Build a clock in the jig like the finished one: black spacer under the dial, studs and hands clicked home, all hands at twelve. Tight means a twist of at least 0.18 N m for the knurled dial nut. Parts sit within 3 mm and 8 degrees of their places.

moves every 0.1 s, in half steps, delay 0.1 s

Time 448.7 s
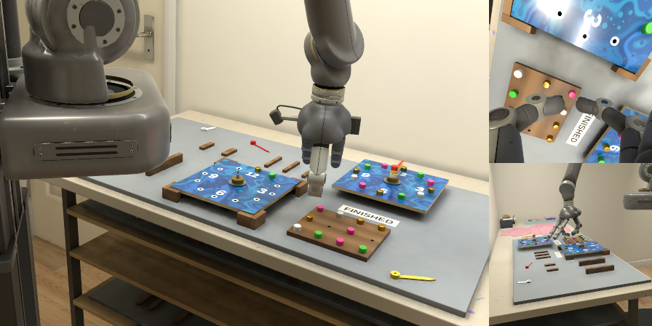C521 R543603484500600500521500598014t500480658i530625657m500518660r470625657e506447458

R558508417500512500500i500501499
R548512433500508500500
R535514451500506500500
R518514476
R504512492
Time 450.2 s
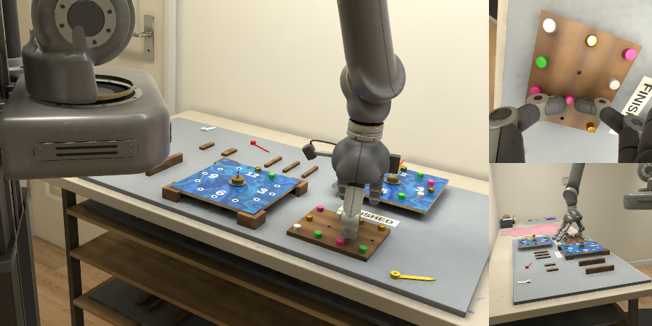C521 R556613466500600499529500596008t500483658i530623658m500514660r470625657e519454448

Rt500499499m500499499
Rt500500499i500499501m500497498r500498502
Ri500497503r500495504
R500494500t500502499i500495504m500497499r500494505
R500486500r500495504
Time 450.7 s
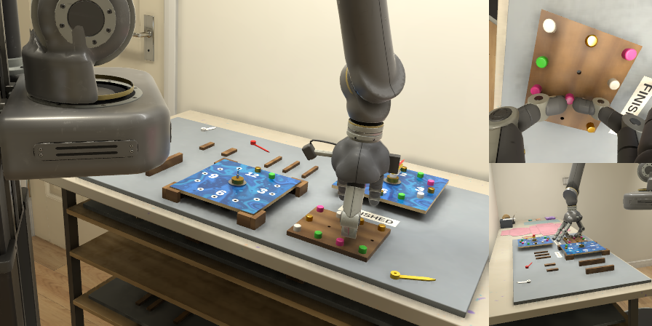C521 R556613466500600499529500596007t500483658i530622660m500513660r470621660e518454448

R500476500i500497503r500494505
R497470503i500495503r500494504e478480503
R480476523i500496503
R464486547i500499501
R448488567r500497502
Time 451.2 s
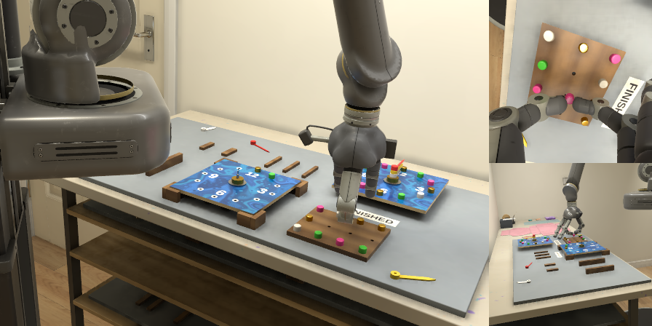C521 R552606471500600500529500596007t500483658i530611668m500513660r470613666e512449451

R435486579
R430484585
R431484587
R433484586
R435486581
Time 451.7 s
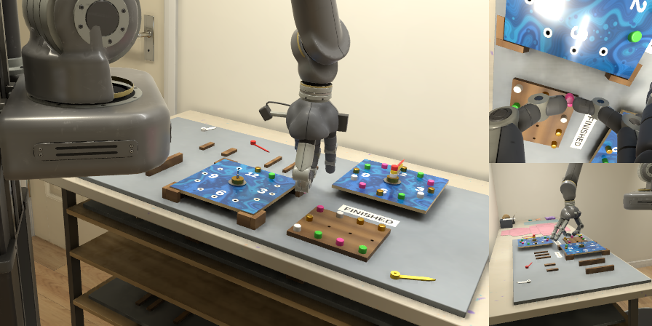C521 R535603492501600499529500596007t500483658i530616664m500513660r470610668e501446462

R446488567
R461490550
R479498526
R494506506
R499508498
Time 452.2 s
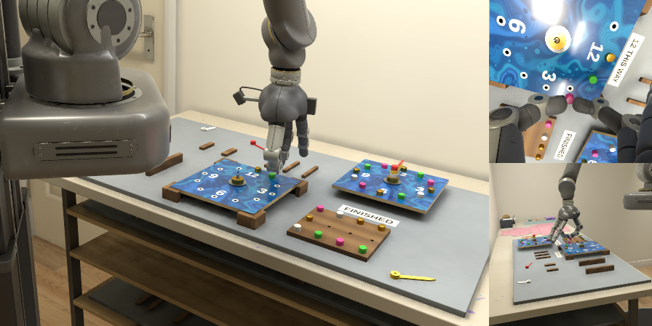C521 R524601505501600499529501596007t500483658i530616664m500513660r470610668e492445470

hold
hold
hold
R503516501
R504530501
R503532501
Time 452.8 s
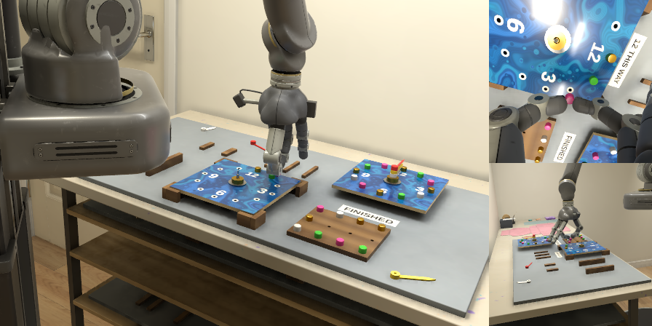C521 R524603505500600499529500596007t500483658i530616664m500513660r470610668e493446471

R502524499
R500512500
R500504500
hold
hold
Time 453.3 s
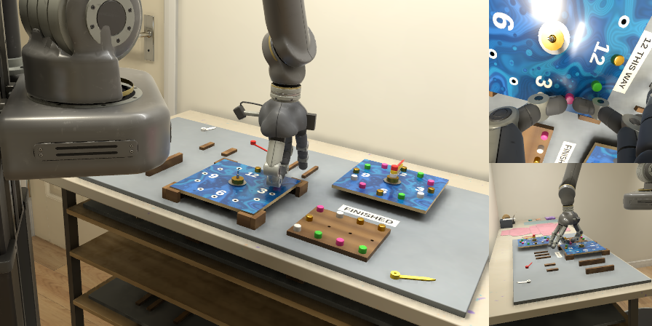C521 R524608505500600499529500596007t500483658i530616664m500513660r470610668e496450474

R500502500t500504497i500501499m500494497r500501499
R500506500t500511494m500484491
R500516500t500518489i500499501m500474483r500497502
R500524500i500498501m500473482r500494504
R500526500t500518489i500498502m500472482r500493505
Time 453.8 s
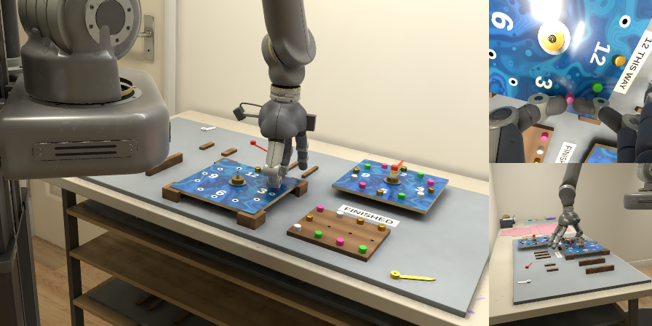C521 R524609505501600500529500596007t500483657i530614666m500513659r470608669e496450475

Ri500497502m500472481r500493504
Rt500519489i500494504m500471481r500495503
hold
Rt500520488i500495503m500470480r500496502
Ri500496502
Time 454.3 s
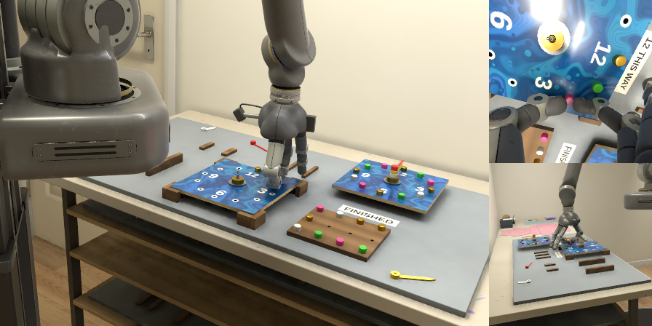C521 R524609505501600500529500596007t500483657i530608670m500513659r470601674e496451475

R500520500t500516491m500476485r500498501
R500510500t500506497i500501500m500491496r500501500
R500500500t500499500i500503498m500500501r500502499
R500492500t500498500m500502500r500502499
R499482498t500497500i500500499m500503500
R499470498i500501499m500504500r500502499
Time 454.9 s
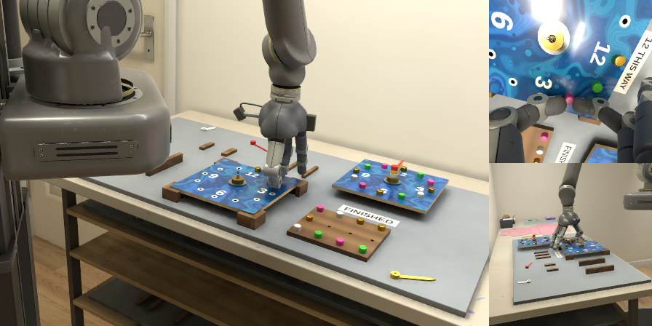C521 R524608505500600499529501596007t500482657i530606672m500513659r470601674e496450474

R501468497i500510493m500504500r500512492
R510482480500510500500i500520485r500516490
R522500455500522500500i500519486m500502501r500516489
R534508435501540502500i500513490r500513490
R541510422501556502500t500500501i500506495r500508493
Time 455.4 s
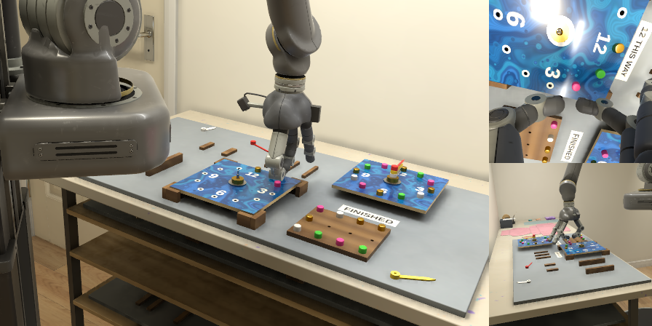C521 R527603500501600500537500593014t500480657i530614666m500518659r470616664e495446469

R541510418500562500500i500505496
R539510418500558500500
R532508435500542500500r500502499
R523508453500526500500i500505496
R511508476i500504496
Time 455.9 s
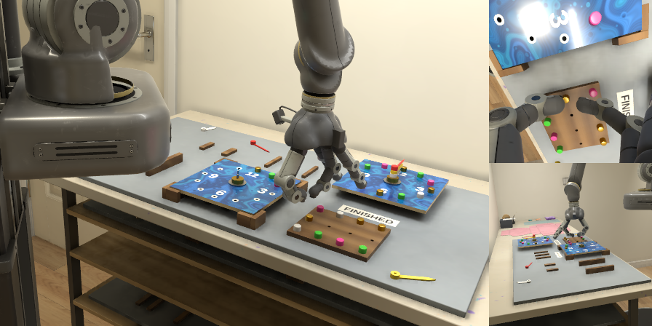C521 R538606480500600500578500563015t500480658i530620661m500518660r470624657e502446461

R504508492500502500500
R500506500i500504496
Ri500503497
hold
hold
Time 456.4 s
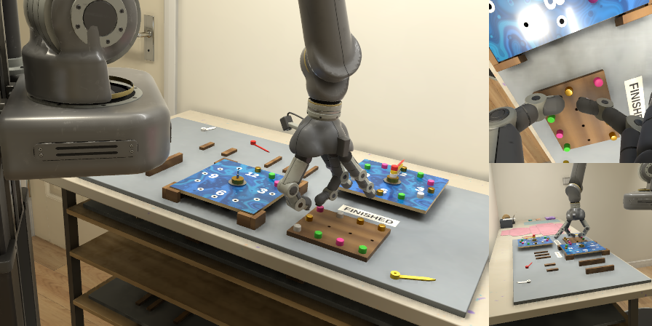C521 R539607476499600500581500558015t500480658i530621660m500518660r470625657e505447460

R499512503499500498500i500503497
R497524503
R496526501
R500520500t500504500i500505495m500496500
R500512500t500505500m500495500
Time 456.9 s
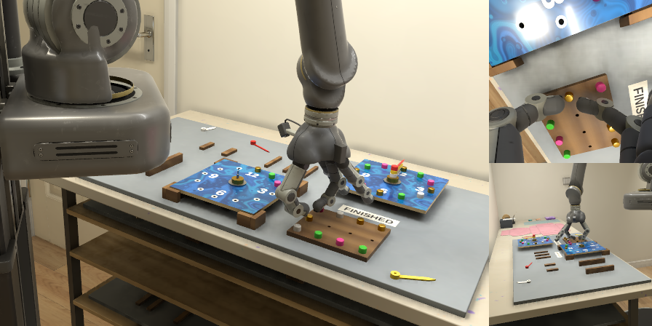C521 R539611477500600500581500558015t500480658i530619662m500518660r470625657e507450462

Rt500505500m500495500
Rt500504500m500495500
Rt500499500m500495500
Rt500500498i500504496m500497498r500498502
R500500500t500501498i500502499r500495504
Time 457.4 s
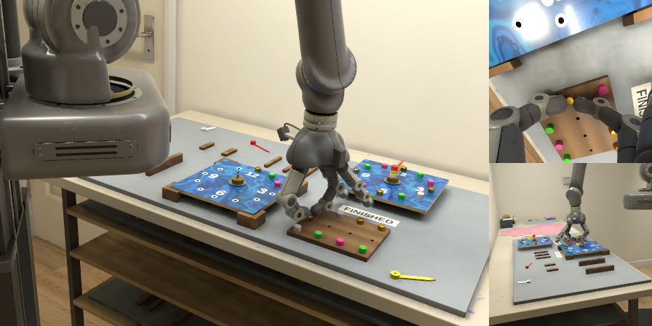C521 R538613477500600500581500558007t500483659i530619662m500513661r470625657e508451462

R499494498t500504498i500500499m500497498r500494505
R499486498i500499500r500495505
R500476500i500497503r500493505
R497472503500502500500t500503499i500494505r500495504
R481472521500512500500i500493505r500498501
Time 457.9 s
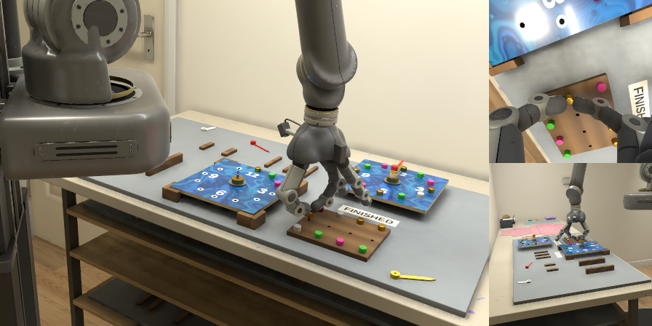C521 R539610477500600500581500558007t500483658i530618662m500513660r470619662e506449461

R462478539500522500500i500496503
R445476559498536501500
R435474567498548501500i500499501
R443474560500540500500
R457482543500526500500i500499500
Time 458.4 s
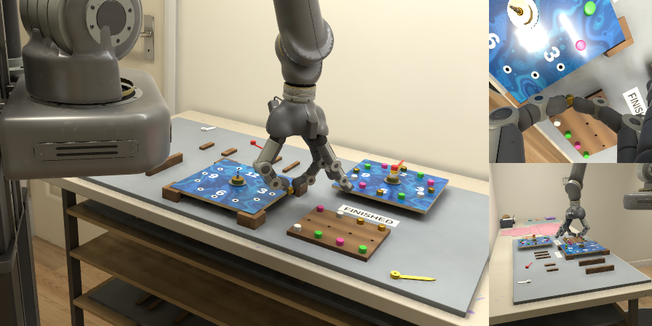C521 R527602489500600500594500534007t500483658i530613667m500513661r470611668e491443469

R478496524
R494506508
R500506500i500499500
R501502497
hold
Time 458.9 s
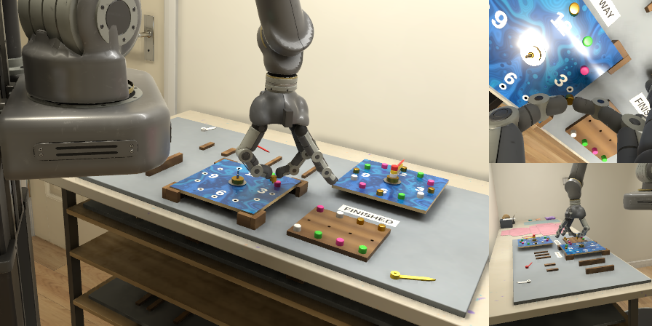C521 R521601495500600499597500523007t500483658i530611667m500513661r470611668e485443473

hold
R501516502
R501532502
R501534502
R501526502
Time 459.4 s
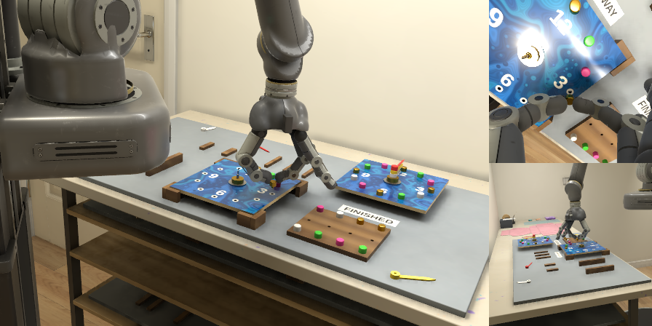C521 R521605495500600499597500523007t500483658i530610668m500513661r470611668e487445474

R500514500
hold
hold
R500502500t500508496i500502500m500489494
R500506500t500514491i500500501m500478486r500505496
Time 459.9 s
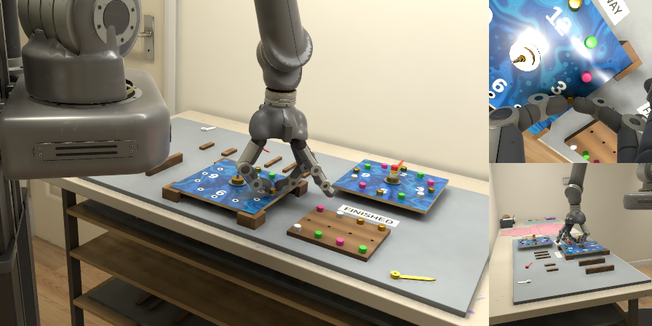C521 R521608495500600500597500523007t500483658i530610668m500513660r470611668e490447476

R500516500t500515491i500496502m500477485r500504497
R500526500i500497502m500476485r500503498
R500526500t500516490i500496502m500475484r500502498
R500524500500500500500i500496503r500501499
Rt500517491i500495503m500474485
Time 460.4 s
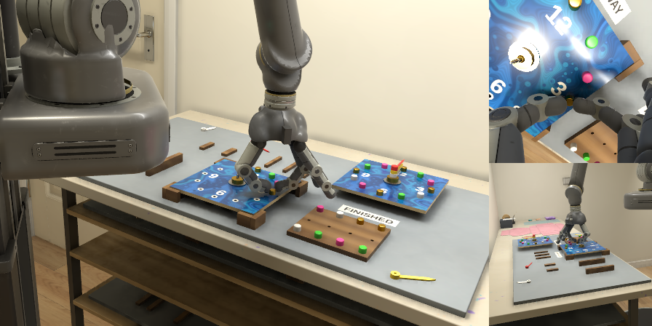C521 R521609495501600500597499523007t500483657i530607670m500513659r470612667e491448476

Ri500495502m500474484r500496503
R500520500t500514494i500498501m500479489r500496502
R500512500t500505498i500502499m500492497r500499501
R500500500t500499500m500500501r500502498e492500507
R500492500t500498500m500502500r500503498
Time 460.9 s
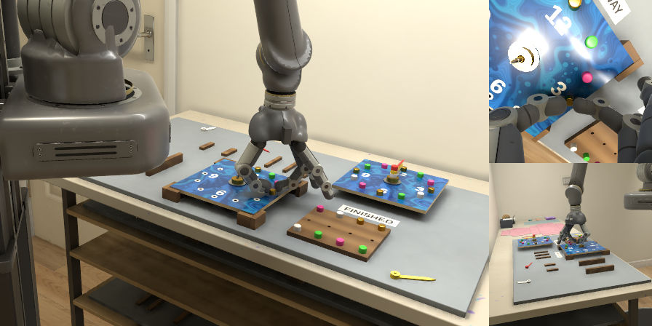C521 R521609495500600500597500523007t500483657i530605671m500513659r470610668e490448477

R500482500
R499470498i500503498m500503500r500503498
R504468499500502500500i500511493m500503501r500508494
R524482490500508500500t500499501i500515490m500503501r500510492
R550500480500514500500i500514490r500509492
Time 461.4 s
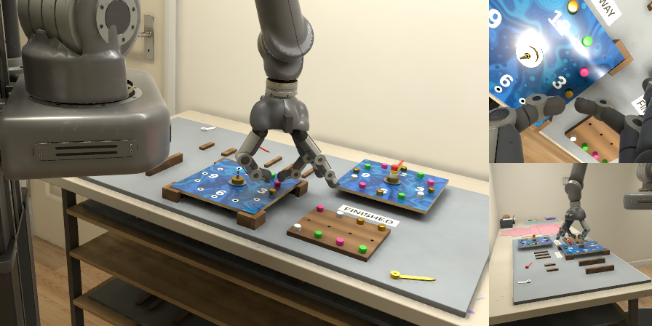C521 R522603495501600500598499522012t500481657i530611667m500516659r470616665e486444474

R576508468501524502500t500499501i500509492r500506494
R591510461501534502500i500505495r500504496
R594510460500536500500i500503497r500503498
R589510462500534500500i500503497
R574508468502526499500i500503497
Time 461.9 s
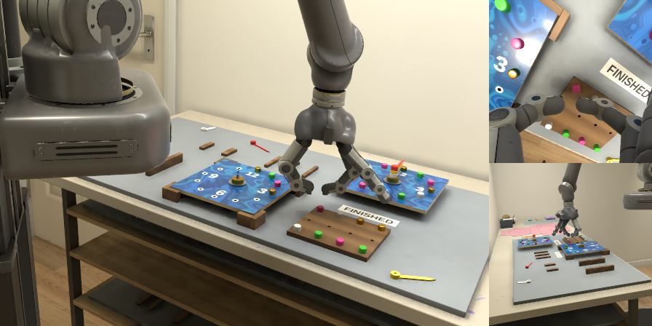C521 R545605485499600500600501494014t500480658i530620662m500517660r470625657e497449472

R555506474501516497500i500503497
R527508487499508498500i500503497
R508510498i500503497
Ri500503497
R498502501
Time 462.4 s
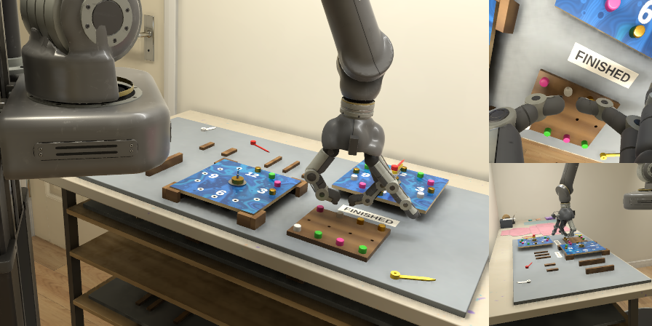C521 R555608481500600500599500483015t500480658i530617664m500518660r470625657e505454471

Ri500505496
Ri500506495
R500502500
R498512501i500505496
R497522503500498500500i500505496
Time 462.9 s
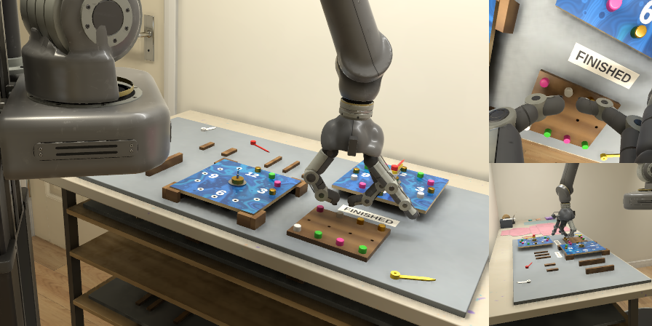C521 R554608481500600500599500483015t500480658i530619662m500518660r470625657e505454471

R497524503i500505496
R500520500t500504500i500503497m500496500
R499512498t500505500
Rm500495500
Rt500504500m500495500
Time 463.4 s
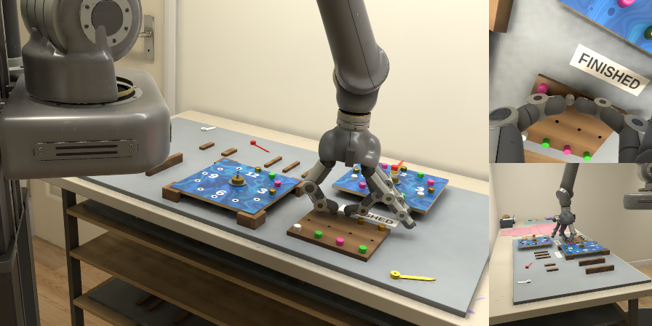C521 R554613482500600500599500484008t500483658i530624658m500514660r470625657e507457472

Rt500499500m500499500
Rt500500499i500496503m500498498r500498502
R500500500i500493506r500495504
R500494500t500502499i500492506m500497499r500494505
R500486500i500493505r500495504
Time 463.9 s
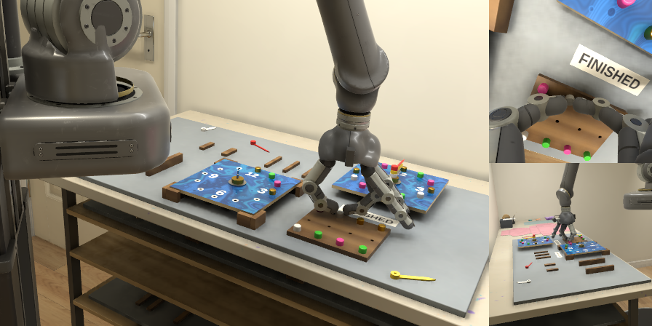C521 R554612482500600500599500484007t500483658i530618662m500513659r470620661e507457472

R500476500i500493505r500494504
R496470499r500494504
R470474503i500496503r500494504
R438482509r500496503
R408484514
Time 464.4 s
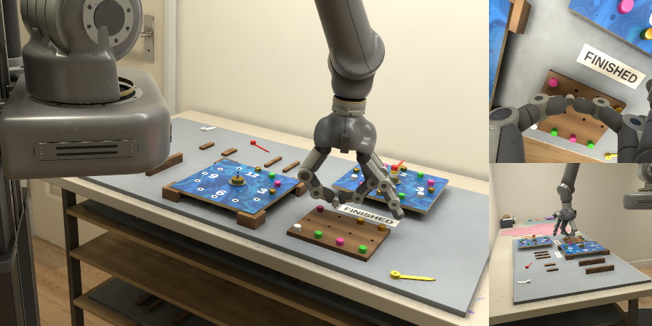C521 R549606482500600501599500484007t500483658i530611667m500513660r470613666e503452471

R392482515
R387480514
R389480514
R407484512
R432488509
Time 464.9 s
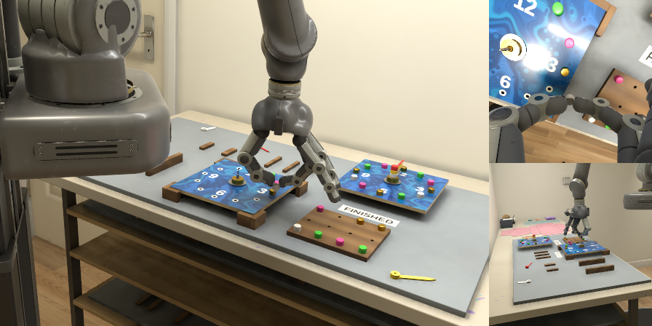C521 R520601486501600500599499484007t500483658i530611667m500513660r470611668e485442471

R464498505
R490508503
hold
R502502499
hold
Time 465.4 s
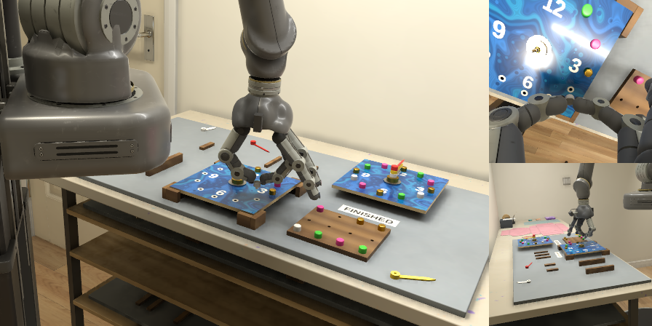C521 R513601487500600500599500484007t500483658i530611668m500513660r470611668e480440471

hold
R503516501
R505532503
R503534501
R502524499
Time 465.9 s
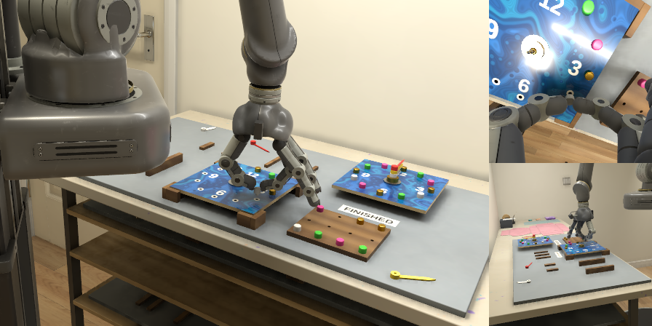C521 R514607487500600500599500484007t500483658i530611668m500513660r470611668e485444474

R500512500
hold
hold
R500502500t500504498i500501500m500494497
R500506500t500511494m500485491
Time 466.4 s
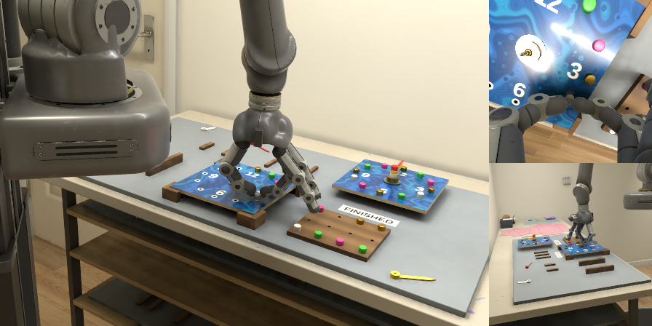C521 R514608487500600500599500484007t500483658i530611667m500513660r470611668e487445474

R500516500t500516490i500497502m500477484r500497502
R500524500m500476484r500495503
R500524500m500475484r500494503
Rt500516491i500495503m500474485r500495503
Rt500517491i500495503r500495503
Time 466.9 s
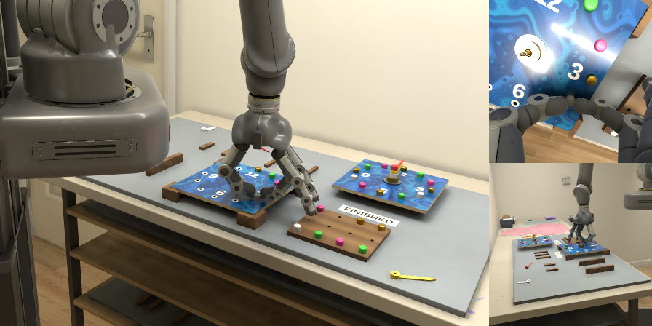C521 R513609487500600501599500484008t500483656i530608670m500514658r470605671e488446475

Ri500494503m500473484r500496502
hold
Rt500514493m500478488r500498501
R502510499t500505498i500502499m500492497r500501500
R502500499t500499500i500503499m500500501r500502499
R500490500t500498500m500502500
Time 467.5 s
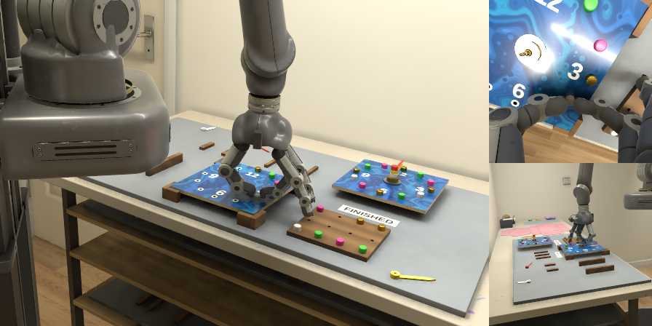C521 R513609487500600501599500484007t500483656i530602673m500514658r470601673e488445475

R500480500
R500470500
R505470496500502500500t500499501i500510494m500502501r500511493
R522484476500516500500t500498501i500514490m500502501r500514491
R543500455500534500500i500513491r500515490
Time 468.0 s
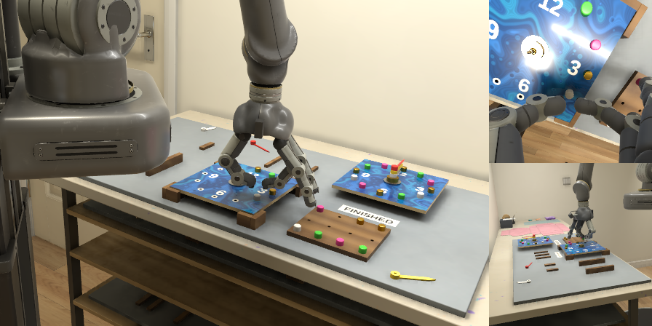C521 R514603487500600501598500482011t500481657i530610669m500516659r470607669e484441471

R561508439500556500500i500510492m500502501r500511492
R572510427500576500500r500509493e541516491
R574510422500584500500i500505496
R575510424500580500500i500504496r500504497
R564508436500560500500
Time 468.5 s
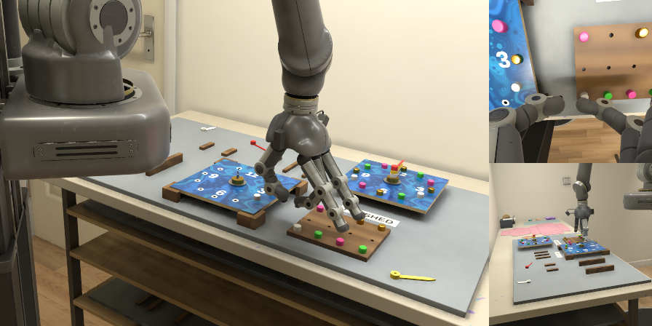C521 R530605470500600500573500432015t500480657i530622660m500518660r470623659e493444469

R546506452500538500500
R524506476499518498500
R506510492
hold
hold
